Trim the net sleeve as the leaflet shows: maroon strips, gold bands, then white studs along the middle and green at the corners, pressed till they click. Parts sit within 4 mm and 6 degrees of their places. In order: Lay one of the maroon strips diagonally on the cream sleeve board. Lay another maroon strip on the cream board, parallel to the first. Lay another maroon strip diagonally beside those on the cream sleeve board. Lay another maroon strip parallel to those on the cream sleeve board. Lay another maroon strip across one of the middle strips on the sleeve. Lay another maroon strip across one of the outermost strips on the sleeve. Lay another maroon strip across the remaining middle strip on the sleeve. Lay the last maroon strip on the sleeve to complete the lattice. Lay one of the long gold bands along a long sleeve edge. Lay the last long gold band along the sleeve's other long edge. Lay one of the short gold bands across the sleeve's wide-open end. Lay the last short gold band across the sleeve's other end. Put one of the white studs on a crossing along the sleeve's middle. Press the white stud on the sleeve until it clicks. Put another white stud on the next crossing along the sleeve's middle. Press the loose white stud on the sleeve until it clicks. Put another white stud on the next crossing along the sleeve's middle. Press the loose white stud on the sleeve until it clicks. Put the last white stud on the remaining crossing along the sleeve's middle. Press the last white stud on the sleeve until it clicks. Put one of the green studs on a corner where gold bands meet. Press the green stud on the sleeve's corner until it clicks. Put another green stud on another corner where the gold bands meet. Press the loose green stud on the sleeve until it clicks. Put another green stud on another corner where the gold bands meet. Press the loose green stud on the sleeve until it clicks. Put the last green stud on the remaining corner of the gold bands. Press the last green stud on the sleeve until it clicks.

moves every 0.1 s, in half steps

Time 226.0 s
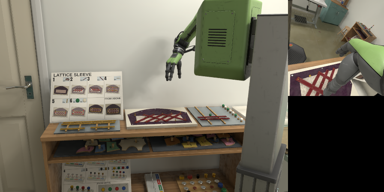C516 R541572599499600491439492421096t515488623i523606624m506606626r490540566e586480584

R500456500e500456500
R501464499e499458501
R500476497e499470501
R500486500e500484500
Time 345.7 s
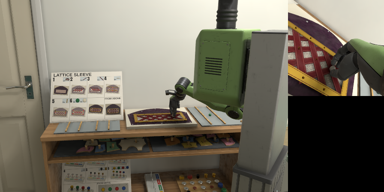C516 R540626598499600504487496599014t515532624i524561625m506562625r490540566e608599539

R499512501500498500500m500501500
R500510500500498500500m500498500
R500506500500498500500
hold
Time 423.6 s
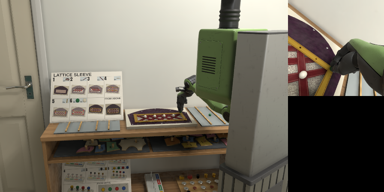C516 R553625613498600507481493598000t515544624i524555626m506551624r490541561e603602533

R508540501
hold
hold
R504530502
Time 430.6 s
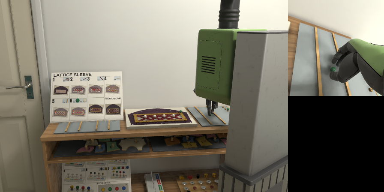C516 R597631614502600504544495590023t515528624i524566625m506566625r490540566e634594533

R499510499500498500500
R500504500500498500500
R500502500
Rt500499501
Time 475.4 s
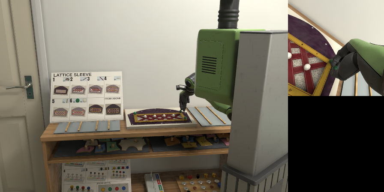C516 R551621606499600504485496599009t515533624i524556626m507559625r490542560e609602533

R499498499 B500500582
B500500582
B500500579
B500500575
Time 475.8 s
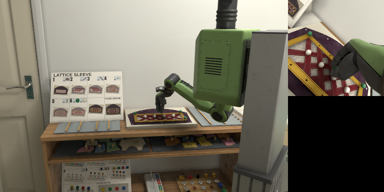C516 R517621596498600504463496593009t515533624i524556626m507559625r490542560e590602539

B500500569
B500500562
B500500554
B500500544
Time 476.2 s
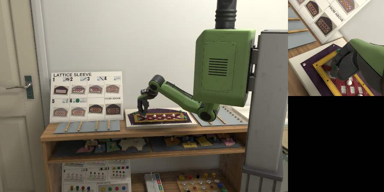C516 R494621584498600504447496585009t515533624i524556626m507559625r490542560e575602540

R503500500 B500500534
B500500522
B500500511
R501500501
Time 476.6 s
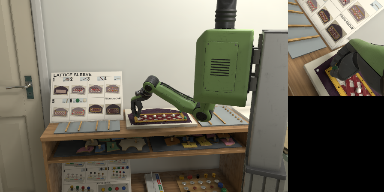C516 R487621579497600504443496582009t515533624i524556626m507559625r490542560e569602540

hold
hold
hold
R496510498500498500500
R493520495500494500500
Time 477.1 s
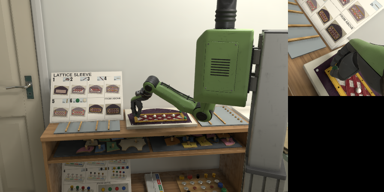C516 R487622580497600504442495582009t515533624i524556626m507559625r490542560e570602540

R495520497
R497510497
R499506499t499504499
R500506500
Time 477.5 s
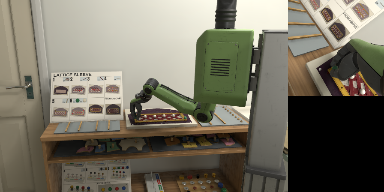C516 R486625579497600504441496580009t515533624i524556626m507559625r490542560e570603539

R500506500
R500506500500500500500
R500508500500498500500
R500508500
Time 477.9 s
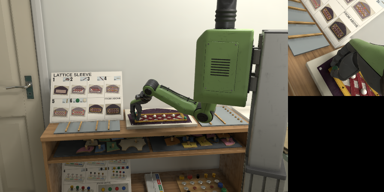C516 R486626579497600504440496580009t514533624i523555626m507559625r490542560e570603539

hold
hold
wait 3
R499498499
hold
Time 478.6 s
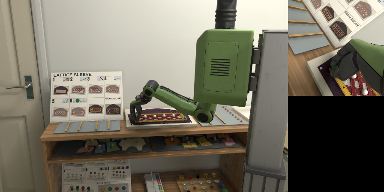C516 R486627579497600504440496580009t514533624i523555626m507559625r490542560e570603539

Rt501504499i500498499
hold
hold
Rt501502500i500499500m500499500
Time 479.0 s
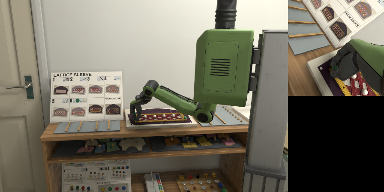C516 R486626579497600503440496580009t515533624i524555625m507559625r490542560e570603539

Rt499500500i499500500m500499500
Rt500498500i500502500m500502500
Rt500497500i500503500m500503500
hold
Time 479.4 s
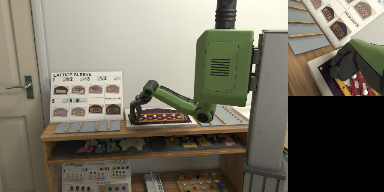C516 R486626579497600503440496580013t514531624i524557625m507561625r490542560e570603539

Rt500499500i500503500m500501500r500500501
R500496500t500501500i500504500r500499503
R503490500500502500500r500499504
R503486500500504500500r500499504
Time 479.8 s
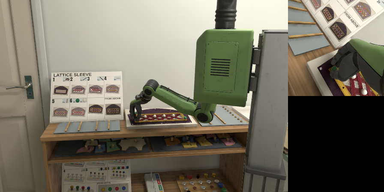C516 R486626579497600504440495580016t514531624i524561625m507562625r490541563e570603539

R501486499
R501488499
R500494500r500500501
hold
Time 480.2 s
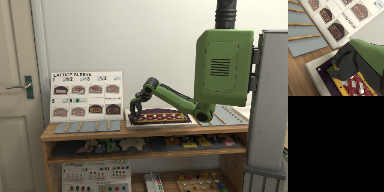C516 R487623579497600504441495581016t514531624i524562626m507562625r490540566e570603540

Rt501504500i500495500m500496500
Rt501505500m500495500
Rt500505500i500494500m500495500
Rt500505500i500494500m500495500
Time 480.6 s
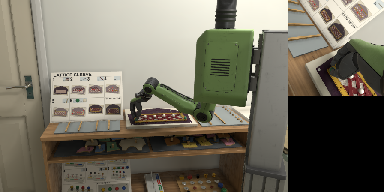C516 R486623579497600504441496581007t515536624i524557626m507558625r490540566e570603539

Rt500504500i500494500m500495500
Rt500504500i500495500m500495500
Rt500505500m500496500
R501504499t500503499i499497499m499498499
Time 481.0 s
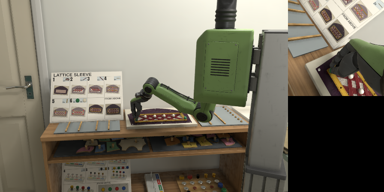C516 R486623579497600504441495581000t515540625i524552626m507553626r490540566e570602540

R501510499t501508497i498495498m499494497r500500498
R501516499t501512495i498493497m499492496r500500497
R506520500t502514495i498493497m499491497
R508526501499500499500t501510497i499493498m500493498r500500497
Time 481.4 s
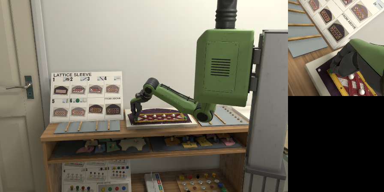C516 R486624579496600504441494581000t515543624i523549625m506552625r490540563e570602539

R508532501t501506498i499496499m500495499r500500497
R508536501
R507536502r500501498
R505536503
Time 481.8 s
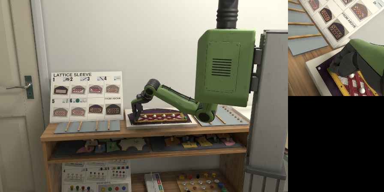C516 R487625579496600505441494580000t515543623i524550626m506548623r490541560e571603539

R504536504
R505536506
Rt500508498m500499500
Rt500505499m500500501
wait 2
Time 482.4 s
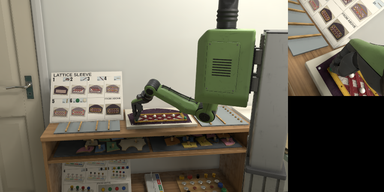C516 R487625579495600505441493580000t515543624i524550625m506548623r490541560e572603539

R501526504
R499516501
R496506501r500501499
R494498500
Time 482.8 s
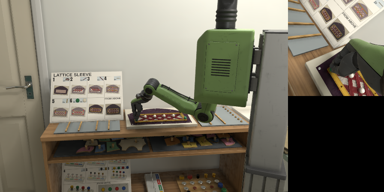C516 R487624579497600504441495581000t515542624i524549625m506548624r490542559e571603539

Rt500502499i499500500m500503501r500500501
Rt500495500i501507500m500509501r500498504
R500502500t500490500i500508499m500513501r500499505
Ri501511501m500512502r500499505
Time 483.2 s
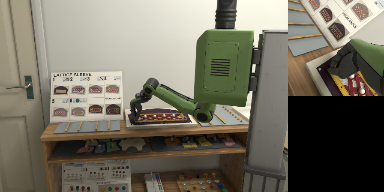C516 R487624579497600503441496581005t515536624i524555625m506558625r490541563e570603539

Ri500509500m500509501
Rm500503500
Rm501500500r500500501
Rm500499500
R500502500m500499500
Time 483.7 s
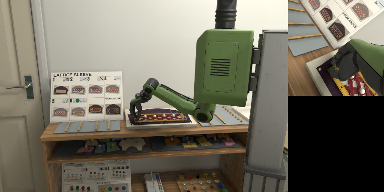C516 R486624579497600503441496581015t515532624i524562625m506563625r490540566e570603539

R500506500
R500510500500498500500
R500510500
R500510500
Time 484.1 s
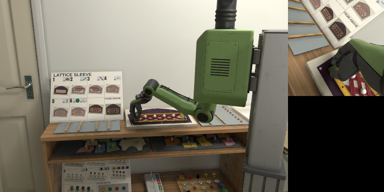C516 R486626579497600503440496580015t515532624i524562625m506562625r490540566e570603539

R497510500
hold
hold
R500500500
Rt500504500i500496500m500495500
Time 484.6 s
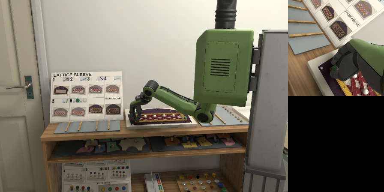C516 R486627579497600503440496580015t515532624i524562625m506562625r490540566e570603538

hold
Rt500504500i500496500m500495500
Rt500499500i500496500m500500499
Ri500496500
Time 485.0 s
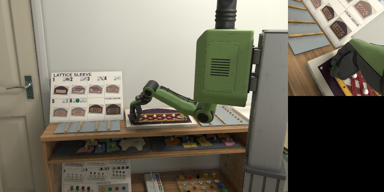C516 R486627579497600503440496580010t515534625i524558625m506559626r490540566e570603538

Ri500495500
Rt500502500i499500500
Rt501506499i499499499m500498500r500500498
Rr500500497
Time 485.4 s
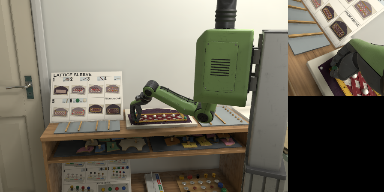C516 R486627579497600503440496580010t515533625i523556626m506560625r490540566e570603538

R500498500i500497499m500497500
R500496500t500504499m500497499r500500497
R500494500
R500494500r500501498
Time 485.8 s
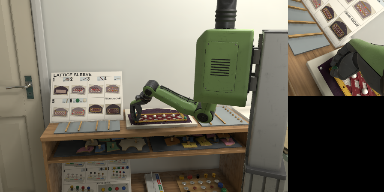C516 R486626579497600503440496580008t515534625i524556625m506559625r490541562e570603539

hold
hold
hold
R500496500
R500492500
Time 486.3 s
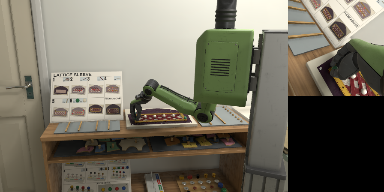C516 R486626579497600503440496580008t515534625i524555625m506559625r490541561e570603539

R500488500500502500500
R500488500
R500490500
R500492500
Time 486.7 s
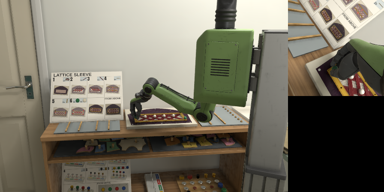C516 R486623579497600504441495581008t515534625i524555625m506559625r490541561e569602539

hold
Ri499499500
hold
hold
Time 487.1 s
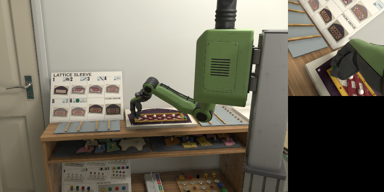C516 R486623579497600504441495581009t515534625i524556626m506559625r490541561e569602540

R500502497
R500506497
R500508497
R499506499
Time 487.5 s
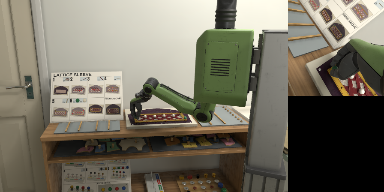C516 R486624579497600503441496581009t515534625i523556626m506559625r490541561e570603539

R500506500
R500506500500498500500
R500506500
R500506500
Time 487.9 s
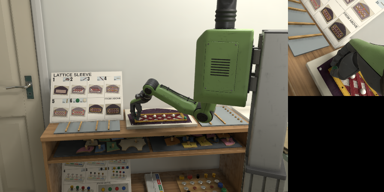C516 R486625579497600503440496580009t515534625i523556626m506559625r490541561e570603539

R500506500
R500506500
hold
R500502500t499504499i500498499
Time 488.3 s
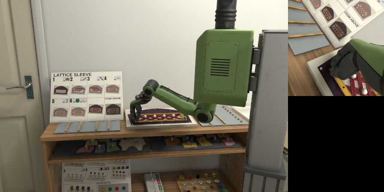C516 R486626579497600503440496580009t515534625i523556626m506559625r490541561e570603539

hold
hold
Rt500503499i500499500
Rt500501500i500499500m500499500
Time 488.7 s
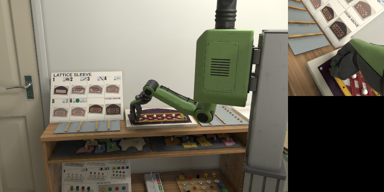C516 R486626579497600503440496580009t514534625i524556625m506559625r490541561e570603539

Rt500499500i500501500m500501500
Rt500498500i500502500m500502500
Rt500497500i500504500m500504500
Rm500503500
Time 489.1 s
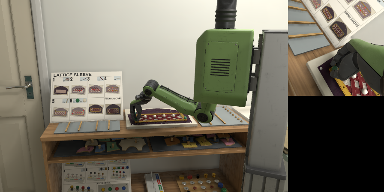C516 R486626579497600503440496580013t514532625i524558625m506561625r490541561e570603539

Rt501499500i500504500m500501500r500500501
Ri500503500r500499503
Rr500499504
R501494499t500501500
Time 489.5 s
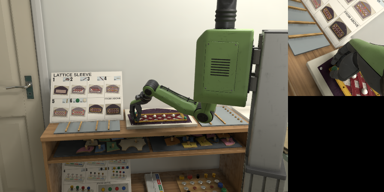C516 R486626579497600503440496580016t515531625i524562625m506563625r490541564e570603539

R504488499500502500500r500500502
R504484499
R503486500500502500500r500500501
hold
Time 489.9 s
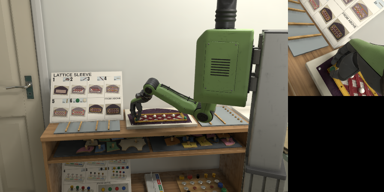C516 R487624579497600503441496581016t515532625i524562625m506563625r490540565e570603539

hold
hold
Rt500506500i500495500m500495500
hold
Rt500506500i500494500m500494500
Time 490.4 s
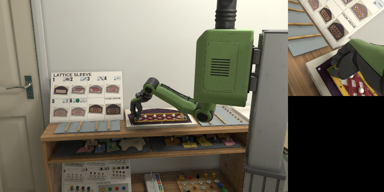C516 R487623579497600503442496581008t515535625i524559626m506559626r490540566e570603539

Rt500506500i500494500m500494500
Rt500505500i500494500m500494500
Rt500505500i500495500m500494500
R499502499t500505498i499496499m500496498
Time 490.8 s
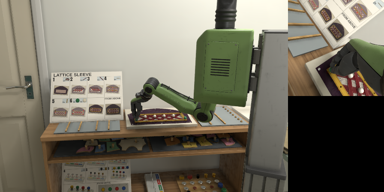C516 R487623579497600504442495581000t515541625i524552626m506554626r490540566e570602540

R499506499t501510497i498494498m499494497r500500498
R500512500t501513495i498493497m499493496r500500497
R503520500t502515494i498492497m499492496
R506526500i498493497m500493497r500500497
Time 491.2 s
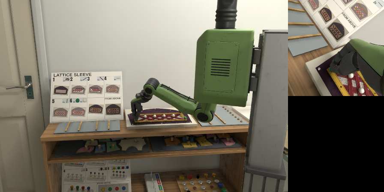C516 R487624579497600504441495581000t515544624i524551626m506551625r490540563e571603539

R507532502t501509497i499495498m500496498r500500497
R507538505t501506498i499495498m500498499
R508544506r500501498
R509546508
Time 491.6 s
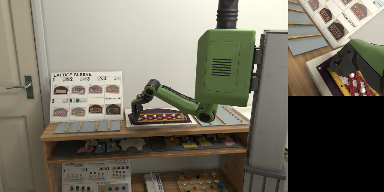C516 R487625579495600505441493581000t515545623i525552626m506550624r490541560e572603539

R509548508
R508548509496500493500t501508498i497493498m500496499
Rt501509497r500501499
hold
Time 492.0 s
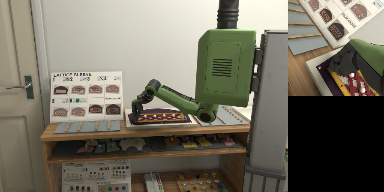C516 R487625579494600505441492580000t515545623i525552626m505551624r490542559e572603539

Rt501511496i497492497m500494498r500501498
Rt501512495i497491496r500500498
R507542507t501509497i498493497m500495498r500500498
R502528506t501507498i498494498m500497499
R498516504t501506498i498494498
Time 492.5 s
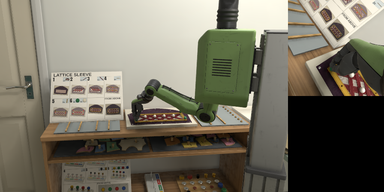C516 R487625579495600505441493580000t515545623i525552626m505550625r490542557e572603539

R496502501t501505498i498495498m501498499
R496498501t501503498i498496498m500499499r500500501
Rt500497500i500502499m501504500r500499504
Rt500490501i500509500m500510501r500498508
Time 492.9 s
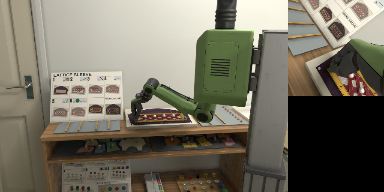C516 R487624579498600503441496581000t515543624i524551625m506551624r490542558e570603539

Rt500488501i501512501m501511501r500498508
Ri499508501m500512502
Rt500495500i499504500m500506501
Rm500501500
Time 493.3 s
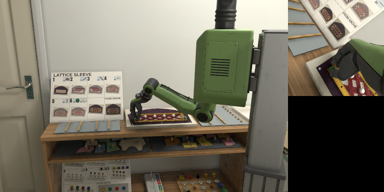C516 R487624579498600503441496581016t515532624i524562626m506563626r490540566e570603539

hold
hold
R499504499
R500508500
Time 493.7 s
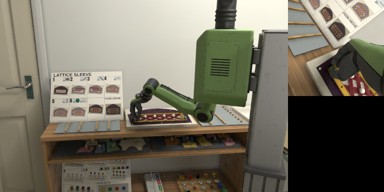C516 R487625579498600503441496581016t515532624i523562626m506562625r490540566e570603539

R500510500
R500510500
R497510500500498500500
R497508500
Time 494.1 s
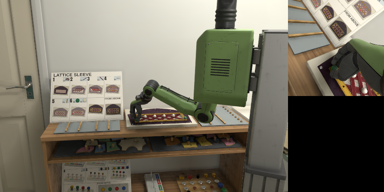C516 R487627579498600503440496580016t515532624i523562626m506562625r490540566e571603539

hold
R500502500
Rt500504500i500495500m500496500
Rt500505500m500495500
Rt500505500i500494500m500495500
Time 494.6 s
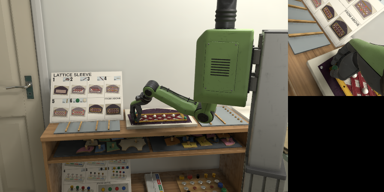C516 R486627579498600503440496580011t515534625i523559626m506560626r490540566e571603538

Rt500500499i500494500m500500499
Rt500503499i500498499m500498499
Rt500506498m500497498r500500498
Rr500500497
